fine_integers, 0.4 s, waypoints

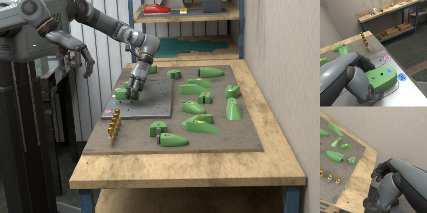R 560 -319 289, 1 0 -100, 93 36 1, 55, tips 17 10 124, 27 82 125, 6 82 124, -13 40 66. L 406 151 71, -30 -18 -94, -50 87 -1, 47, tips 17 -15 123, 26 -77 125, 6 -79 124, -13 -42 57. Base. Camera 1510 -1319 634, -52 79 -32, 84 53 -4
56004,-31857,28907,17785,25829,51,5542,1703,1042,12356,2678,8226,12453,560,8242,12426,-1313,4050,6650,40642,15128,7066,7200,-27052,1357,4673,1686,-1497,12345,2628,-7697,12478,560,-7944,12444,-1348,-4212,5680,0,0,0

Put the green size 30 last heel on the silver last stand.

55993,-31860,28911,17785,25830,55,5494,1715,1020,12354,2709,8190,12450,560,8258,12428,-1324,4050,6637,40540,15049,6323,7037,-26812,1336,3205,1874,-3368,12036,2533,-6747,12270,560,-6995,12249,-1325,-4133,5723,-5,0,-3
